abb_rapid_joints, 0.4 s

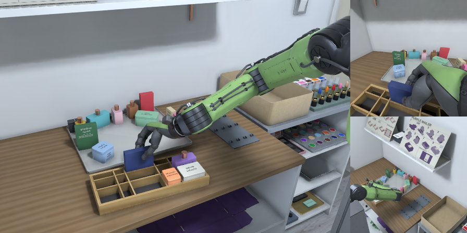R joints -21 56 116 -76 131, 419 -481 93, 55 -4 -83, 1 -100 6, 27, tips 13 26 124, 21 68 126, 4 68 126, -10 40 66. Torso joints 732. Base. Camera 673 294 662, -37 -79 -48, -91 41 2
MoveAbsJ [-21.4,56.1,116.3,-75.9,130.8], vmax, fine, tool0;
g_MoveTo 27.2;
Set_thumb [13.0,26.2,124.1];
Set_index [20.6,68.3,125.7];
Set_middle [3.9,68.3,125.8];
Set_ring [-10.0,40.2,65.9];
Set_torso [731.9];
Set_base [0.0,0.0,0.0];

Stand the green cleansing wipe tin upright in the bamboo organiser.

MoveAbsJ [-21.3,55.6,115.9,-75.5,130.5], vmax, fine, tool0;
g_MoveTo 26.8;
Set_thumb [13.1,26.7,124.1];
Set_index [20.6,68.6,125.2];
Set_middle [3.9,68.2,125.9];
Set_ring [-10.0,40.2,66.0];
Set_torso [743.1];
Set_base [0.2,0.0,0.0];
